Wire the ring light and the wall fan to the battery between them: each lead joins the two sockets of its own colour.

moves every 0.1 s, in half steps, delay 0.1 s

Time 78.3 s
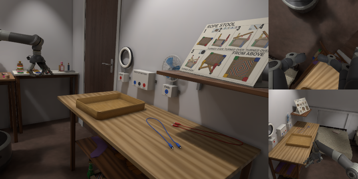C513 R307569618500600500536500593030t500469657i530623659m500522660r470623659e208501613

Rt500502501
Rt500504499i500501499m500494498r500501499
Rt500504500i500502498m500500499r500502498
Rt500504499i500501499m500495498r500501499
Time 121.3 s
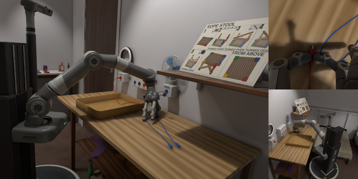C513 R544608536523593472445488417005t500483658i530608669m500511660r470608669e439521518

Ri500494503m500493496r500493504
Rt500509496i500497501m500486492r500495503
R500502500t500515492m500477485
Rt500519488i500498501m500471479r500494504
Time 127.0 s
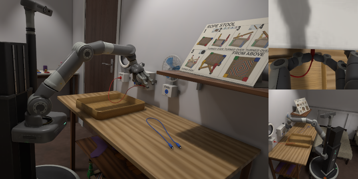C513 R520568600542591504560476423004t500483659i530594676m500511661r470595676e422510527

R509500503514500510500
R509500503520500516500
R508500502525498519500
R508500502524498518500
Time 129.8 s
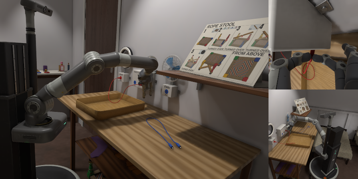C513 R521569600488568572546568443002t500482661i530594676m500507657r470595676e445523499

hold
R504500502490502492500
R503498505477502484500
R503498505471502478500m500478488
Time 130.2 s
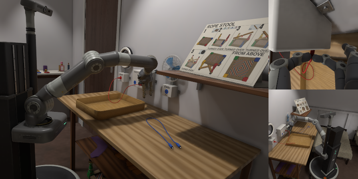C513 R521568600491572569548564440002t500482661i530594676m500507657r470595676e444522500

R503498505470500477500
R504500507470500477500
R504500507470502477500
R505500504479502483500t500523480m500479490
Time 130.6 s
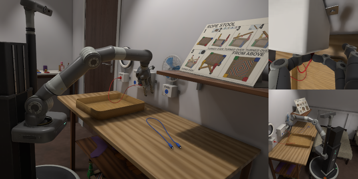C513 R521568601504585552557541428002t500482661i530594676m500507657r470595676e438517508

hold
hold
hold
R510502501
R511504498t500524479m500479491
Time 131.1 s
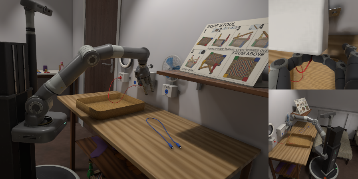C513 R521568601509588546558533426002t500482661i530594676m500507657r470595676e435515511

R514506496
R516506494
R514506496
Rt500520487m500476483
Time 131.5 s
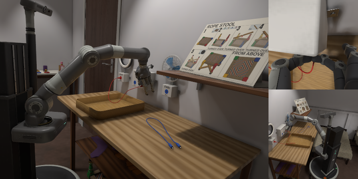C513 R523569600509588546558533426000t500487657i530594676m500504657r470595676e436516511

Rt500518489i500501500m500477484
Rm500476484r500501500
Rt500519488m500476483
Rt500519487m500475482r500499500
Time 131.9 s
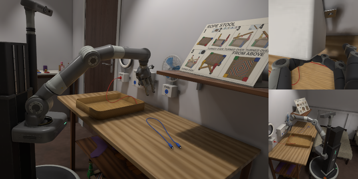C513 R523569600509588546558533426000t500487658i530595676m500504658r470595676e436516511

Ri500499500r500499500
R499500498t500517488i500500499m500477483r500500499
R495500496499500498500t500508493i500510495m500489491r500511495
R490500492496500498500t500493498i500521489m500510499r500517491
R481498486493500497500t500484501i500522487m500521502r500522487
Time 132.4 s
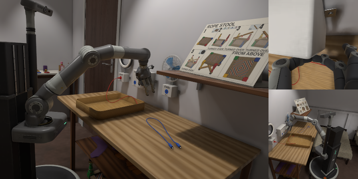C513 R522569600510588546558532426000t500487658i530597675m500504658r470597675e435515510

R473500482493502497500t500484502i500520485m500522504r500519486
R468500478491510497500t500489501m500515504r500515488
R464500478489522498500i500510491r500509493
R463502484489536502500t500499499i500508493m500501500
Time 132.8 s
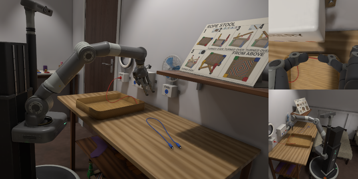C513 R517569595513590541556527422028t500473659i530618662m500524660r470620660e429510508

R466504484491548504500i500505496
R469508487490558507500t500501500i500504496m500499500
R469508489492564510500i500501499
R471508493493566512500
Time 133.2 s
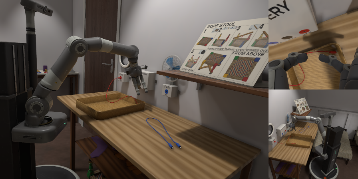C513 R510571592522593528525522406030t500472657i530624657m500525660r470625657e417503511

R470508491494566513500m500499500
R470506491496568512500t500501500m500499500
R472508490498568511500
R472510490499568513500
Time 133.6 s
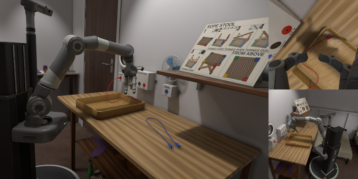C513 R503572589524596513474519405028t500473658i530625657m500524660r470625657e412501516

R473508492502564513500
R476506492502556511500
R481506493501546509500
R488506496502532506500
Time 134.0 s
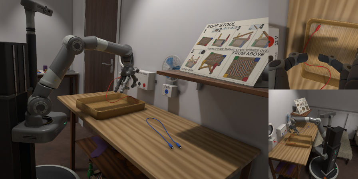C513 R497574587518598503428515432027t500474658i530625657m500524660r470625657e410501520

R493504497502520503500
hold
hold
R500500500
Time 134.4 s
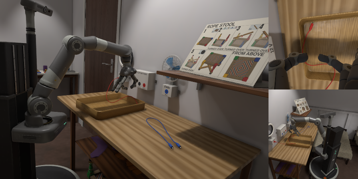C513 R495575586516599501419514442027t500474658i530625657m500524660r470625657e410501520

hold
R501502502t500504500m500496500
R506506506502498499500
R514512514508494497500t500499500m500499500e512504492
R524522525513490494500t500505498i500497502m500492496r500498502
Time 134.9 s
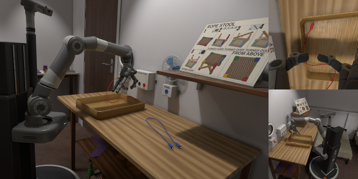C513 R497576588517598504421516441021t500476658i530625657m500521660r470625657e411502520

R531532532516488494500t500502500i500499500m500499500r500499500
R529538536516486494500t500504498i500497502m500492497r500498501
R527538530514488496500t500499501i500501499m500502502r500500499
R519534521509494496500t500500501i500502499r500505496
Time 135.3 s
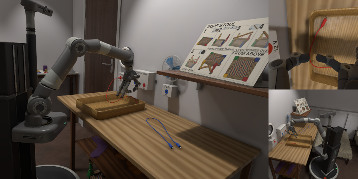C513 R502583595520597514427524436014t500479657i530622658m500516658r470620661e415504520

R512530514r500505496
R506520508
R502510503r500504496
R500504500r500502498
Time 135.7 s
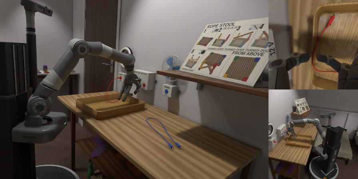C513 R505589598521596517428527436018t500478658i530625657m500519660r470623659e418506521

hold
hold
R498504501
R498508504
R497514507502498499500
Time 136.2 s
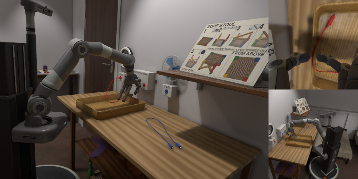C513 R505589598521596518428527436018t500478658i530625657m500519660r470625657e418506521

R494518506
R494520506
R496518508
R498516504
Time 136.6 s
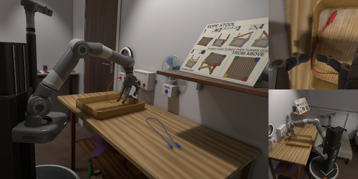C513 R504593599521596519429528436018t500478658i530625657m500519660r470625657e418506521

R500512500
R501508497501500502500
R499506498
R500502500
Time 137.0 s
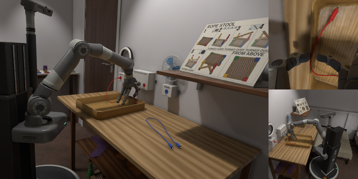C513 R504596600520596519429528436018t500478658i530625657m500519660r470625657e419506522

hold
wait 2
Rt500505500m500495500
hold
Rt500505500m500495500
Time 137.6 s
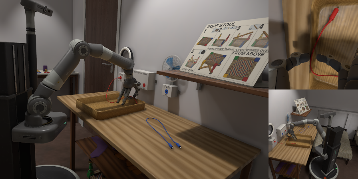C513 R504596600520596519429528436014t500480658i530625657m500517660r470625657e419506522

Rt500499500m500495500
Rm500495500
Rm500495500
Rm500495500
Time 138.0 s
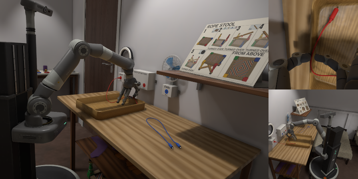C513 R504596600520596519429528436008t500481658i530625657m500512660r470625657e419506522

Rt500503499m500497499r500499501
Rt500506498i500498502m500495497r500496503
Ri500497503r500495505
Ri500496503r500495504
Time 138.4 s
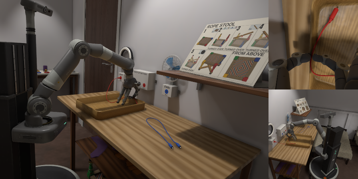C513 R504596600520596519429528436003t500481658i530624657m500507659r470624658e419506522

R499500498t500505498m500497498r500496504
Ri500498502m500496498r500496503
Rt500505498i500495504m500495498r500496503
Rt500505498i500494504m500494498r500498501
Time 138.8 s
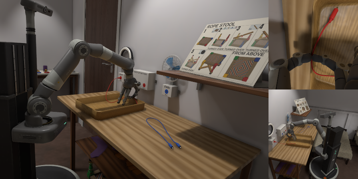C513 R504596600520596519429528436000t500484657i530620661m500506658r470617663e419506522

Rt500506498i500497502m500493497r500497502
R500498500t500507497i500497502m500492496
R497496499i500498502m500491495r500497502
R495490496t500508496i500497503m500490495
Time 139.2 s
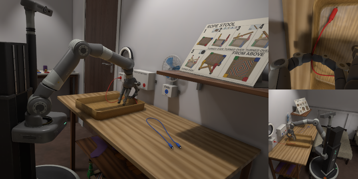C513 R504596600520596519429528436000t500484658i530615665m500506659r470614665e419506522

R491480494i500497502m500489494r500498502
R486468490499502498500t500509495i500499500m500488493r500498501
R479458487497502499500t500510494i500502499m500487492r500498502
R471452481497500502500i500498501m500486492r500498501
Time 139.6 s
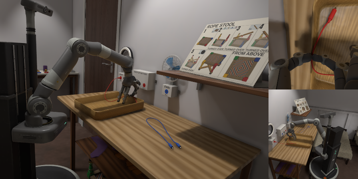C513 R501591598521596518428528436000t500484659i530612667m500506660r470611667e416505520

R466448474496500505500t500511493m500485491r500498501
R464446471496500505500t500512493i500497502r500499500
R460444469494500506500i500497502m500484490r500498501
R451452466493500507500t500515491i500497502m500484490r500498501
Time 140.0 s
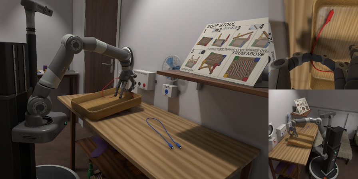C513 R494580593518597516428524435000t500484660i530610668m500502658r470609668e409500517

R446464462493500507500t500515491m500485491r500497502
R441480458492498510500i500497501m500484490
R435494452489498512500t500515490i500498501r500498502
R429504451487498513500t500516490i500498501m500483489r500498501
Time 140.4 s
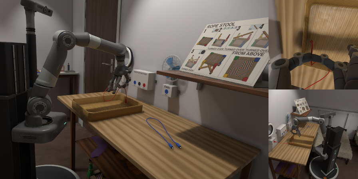C513 R482573583512599511427516434000t500485660i530606670m500503658r470607670e400496512

R428508450487498513500t500516489i500498501m500482488r500497501
R431512455489498512500t500517489m500481487r500498501
R438520462489498512500i500498501r500498501
R450532476491498511500i500498501m500480486
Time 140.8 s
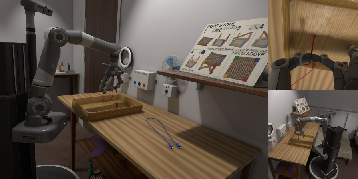C513 R466575573504600503427505432000t500485660i530604671m500503658r470604671e391493507

R461544492492498510500t500518488m500479486r500497501
R472554504492498510500i500497502m500479485r500498501
R479560512493498507500t500519487m500478484r500498501
R481560515496500505500i500497502m500477484r500498501
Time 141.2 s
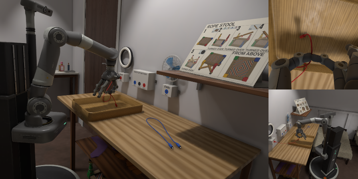C513 R458587572497600496428495431000t500485660i530602673m500503658r470602673e391493508

R482554517498500504500m500477483
R483548518497500502500t500520486i500498501m500476483r500498501
R483546521i500498501m500476482r500498501
R483540521t500521485i500498501m500475481r500497502
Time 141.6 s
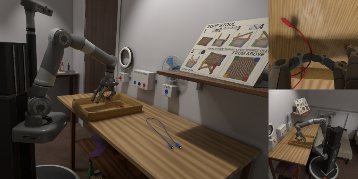C513 R454598576495600494428492431000t500485660i530599674m500503658r470599674e395494512

R485534517501500502500i500497501m500474481
R490526514r500497501
R494518509500500500500t500522484i500497501m500473480r500498501
R496510505r500498501
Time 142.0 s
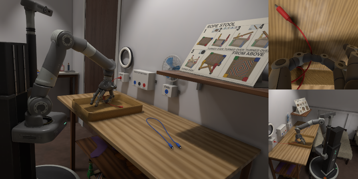C513 R452604579494600494428492431000t500485660i530596675m500503658r470596675e397495513

hold
hold
hold
Rt500519486i500502499m500477483r500502499
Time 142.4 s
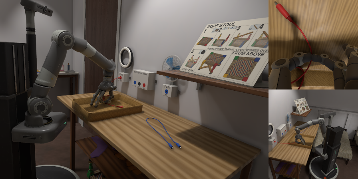C513 R451605579494600494428492431000t500485660i530595676m500503658r470595676e398495514

Rt500508492i500513493m500492493r500514493
Rt500496497i500519490m500511500r500524486
Rt500491500i500523486m500518502r500522486
Rt500490499i500518487m500520503r500517487
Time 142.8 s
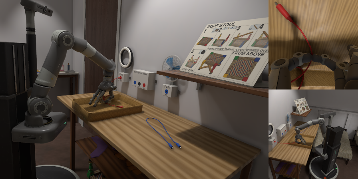C513 R451605579494600494428492431000t500484658i530610668m500508657r470612667e398495514

Rm500513502r500507494
Rt500496499i500505495m500504500r500505496
Rt500499500i500505496r500505496
hold
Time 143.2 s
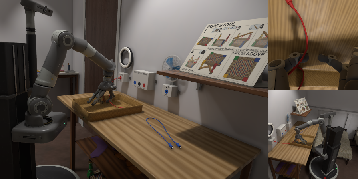C513 R451605579494600494428492431024t500476657i530621661m500523660r470622660e398495514

Rm500499500r500502498
Ri500501499
R500496500r500502498
R502490499
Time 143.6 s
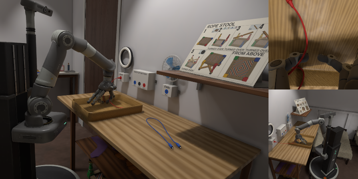C513 R451604579494600494428492431023t500476658i530625657m500522660r470623659e397495514

R505484497
R511476495498500501500
R517468493
R532468491
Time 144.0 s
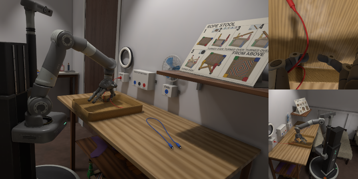C513 R454599578494600493428491431023t500476658i530625657m500522660r470623659e397495513

R550476488501502502500e527506497
R568488486
R580496483
R583502483
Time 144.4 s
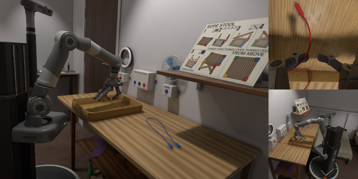C513 R465596576493600494428491432023t500476658i530625657m500522660r470623659e402496513

R584506485499502498500
R578512491
R568520498502504499500
R558526504
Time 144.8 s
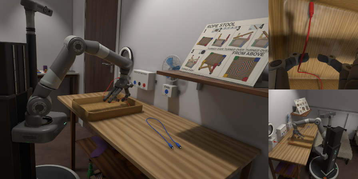C513 R483598574493600494427490432023t500476658i530625657m500522660r470623659e413502517

R548522511
R538516518
R532510522499502498500
R527508526
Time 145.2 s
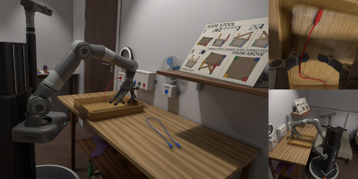C513 R493601576493600495426492433022t500477658i530625657m500522660r470623659e422508520

R523506528498500501500
R521506527
R521506527
R517504525
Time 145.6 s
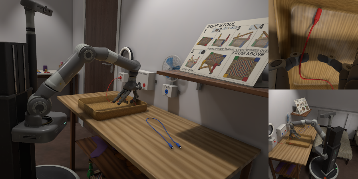C513 R498602582494600495426492434022t500477658i530625657m500522660r470623659e426512524

R512504518
R505504511
hold
Rt500499501
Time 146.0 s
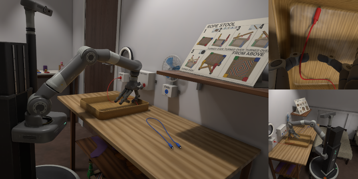C513 R500602585494600495425492434022t500477658i530625657m500522660r470623659e429516527

hold
hold
R494502499t500505500m500495500r500502498
R493498497
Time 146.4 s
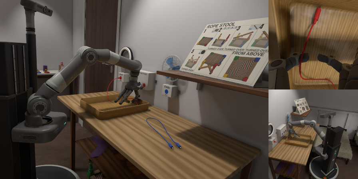C513 R500602585494600495425492434022t500477658i530625657m500522660r470623659e429516527

R488490493m500495500
R486480490500500500500t500504500m500495500
R487466487502500499500t500503500m500495500
R489454488502500496500t500503500
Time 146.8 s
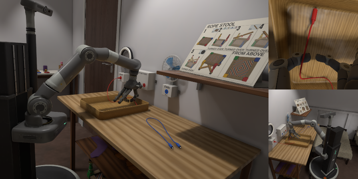C513 R498599584494600495426492434011t500482658i530625657m500516660r470622660e427514526

R494444487504500495500t500501499m500497499
R498438487504500495500t500506496i500496504m500490495r500499500
R506436484503500498500t500501499i500499500m500497499r500503497e488486479
R509436482503500498500t500505497i500496503m500493496r500501499
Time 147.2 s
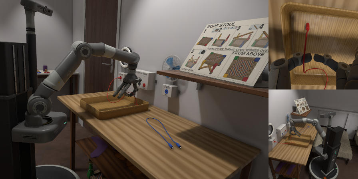C513 R497586581498600498425497433000t500485657i530623659m500509658r470620661e422508522

R518438476t500500502i500502498m500505503
R524440472502500499500r500503497
R533446466r500505496
R535452460
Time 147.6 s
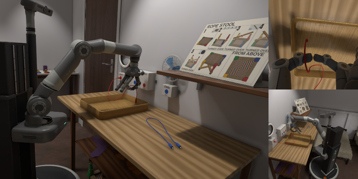C513 R502573575499600499425499433002t500486658i530624658m500511659r470619662e421507519

R540466456i500501499
R546480450r500505496
R552490444
R552498441r500502498
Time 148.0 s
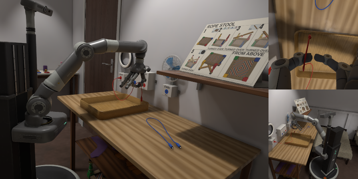C513 R511566565499600499425499433003t500485658i530624657m500512660r470623658e426509518

R554502440
R554502440
R550504445
R544512451
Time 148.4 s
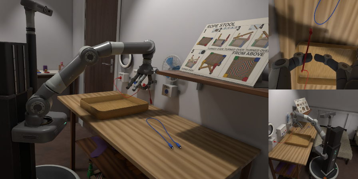C513 R523566552499600499425499433004t500485658i530625657m500512660r470625657e433515515

R535524462
R524538474
R512550489
R505556497
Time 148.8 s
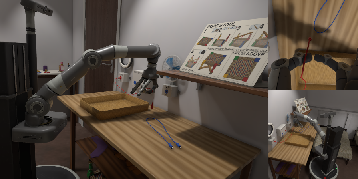C513 R530573545498600499425498433004t500485658i530625657m500512660r470625657e439519513

R501556502
R501552502e497496488
R498546501e499498488
R498542501
